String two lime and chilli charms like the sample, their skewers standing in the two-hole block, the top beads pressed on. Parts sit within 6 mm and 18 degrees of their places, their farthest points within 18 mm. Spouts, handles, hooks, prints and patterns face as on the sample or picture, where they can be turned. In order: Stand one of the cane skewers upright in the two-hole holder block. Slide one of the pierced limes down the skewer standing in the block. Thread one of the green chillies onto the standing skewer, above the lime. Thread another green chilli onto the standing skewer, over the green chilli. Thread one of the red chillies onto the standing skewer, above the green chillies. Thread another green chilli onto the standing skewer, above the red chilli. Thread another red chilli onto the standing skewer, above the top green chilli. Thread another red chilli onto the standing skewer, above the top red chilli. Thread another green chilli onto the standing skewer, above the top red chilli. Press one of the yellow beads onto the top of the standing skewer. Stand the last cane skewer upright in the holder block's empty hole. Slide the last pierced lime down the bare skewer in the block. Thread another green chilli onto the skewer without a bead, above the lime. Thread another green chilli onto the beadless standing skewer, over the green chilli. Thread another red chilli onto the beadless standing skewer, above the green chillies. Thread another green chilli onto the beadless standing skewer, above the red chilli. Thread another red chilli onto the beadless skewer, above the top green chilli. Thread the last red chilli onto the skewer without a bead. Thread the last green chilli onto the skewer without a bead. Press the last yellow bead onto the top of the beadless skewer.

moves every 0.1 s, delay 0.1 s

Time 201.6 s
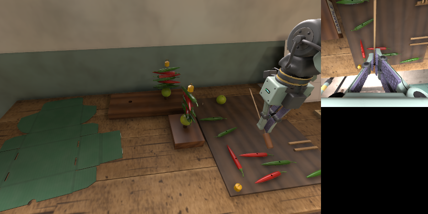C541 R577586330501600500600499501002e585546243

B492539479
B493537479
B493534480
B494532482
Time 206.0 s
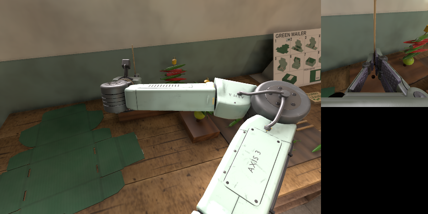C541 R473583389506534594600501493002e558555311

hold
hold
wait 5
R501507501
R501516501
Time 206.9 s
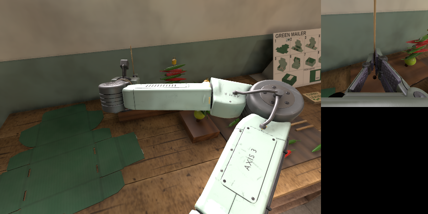C541 R472583390506534594600500493002e557556313

R500523500500500499500e498508504
R500526500e498509504
R500521500e500509503
R500515500e498507503
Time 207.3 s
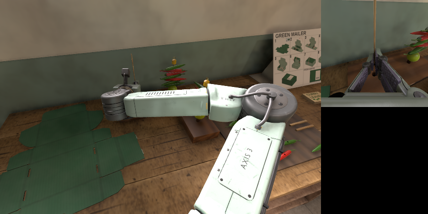C541 R473592390507534594600499493002e556559314

R500510500
R500507500
R500506500
R500506500
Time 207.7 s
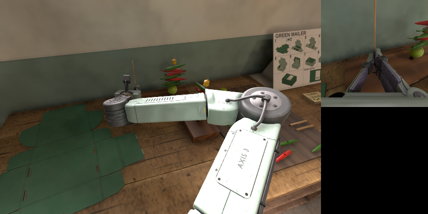C541 R473597390507534594600499493002e556562315

R500508500
R500511500
R500510500
R500508500
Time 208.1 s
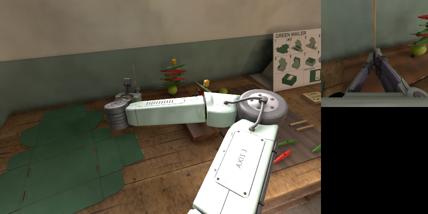C541 R473601391507534594600499493002e556564316

R500507500
R500505500
hold
hold
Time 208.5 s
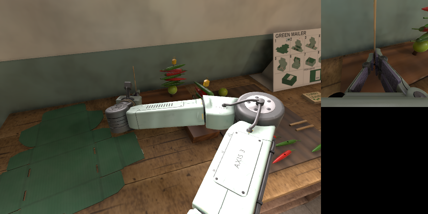C541 R473604391507534594600499493002e556566316

R500500500500500500515
hold
hold
hold
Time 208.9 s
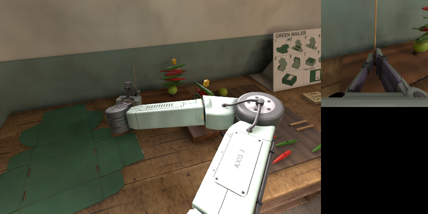C541 R473604391507534594600499493008e556566316

hold
hold
R500500499
R500498494
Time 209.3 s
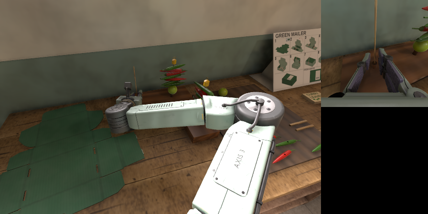C541 R473604391507534594600499493021e556566316

R500494487
R503485477e505488493
R509475472e511482486
R522462482e522479474
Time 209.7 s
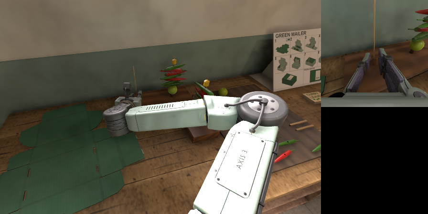C541 R473601385507534594600499493021e557564315

R534455498e530480464
R540451508e533482458
R541452511500500501531e528485458
R544452513
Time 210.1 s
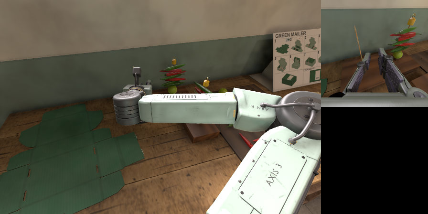C541 R486583382507535594600499493021e569555301

R544456514
R548458517
R549464520
R551472524501498500500e513505475
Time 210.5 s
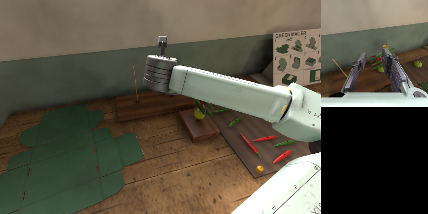C541 R505563388506535594600500493046e578552284

R553480527501496500500e512508478
R554490528501495500500
R554500528501494500500
R555514526500493500500
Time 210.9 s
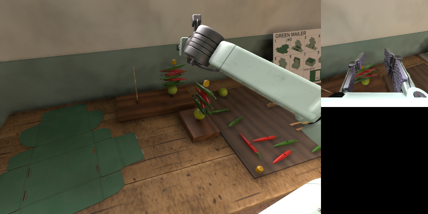C541 R529554399502534594600500498052e584555275

R554525523500493500500
R548533517499493499500
R541539510496494499500
R535540506490495498500
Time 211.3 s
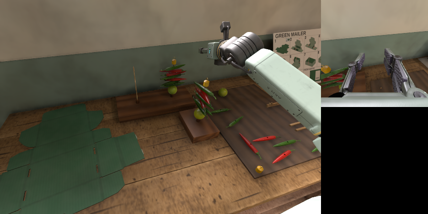C541 R551562409492535593600500509052e587566271

R529538504484496497500
R525537502480496497500
R525537502480497497500
R525537502482498497500
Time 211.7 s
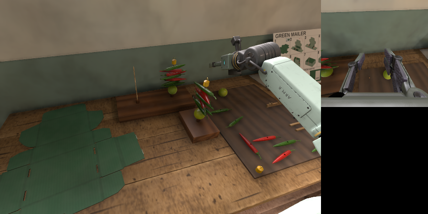C541 R565579411487554583599500516052e587569274

R523537503486498497500
R521536503492499498500
R520535503
R516528503
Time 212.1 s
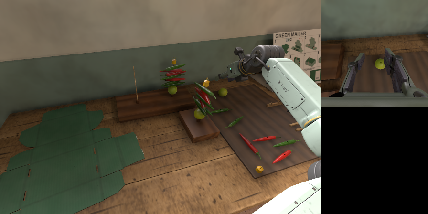C541 R575595412486570570598500519052e584571281

R509516502
R504508501
hold
hold
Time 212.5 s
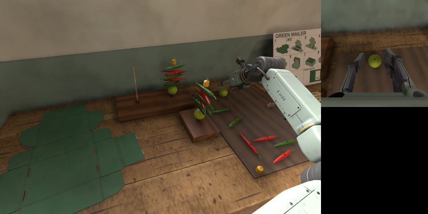C541 R580604413487571570598500519052e585576281

hold
R500505500
R500512500
R500520501
R500524500
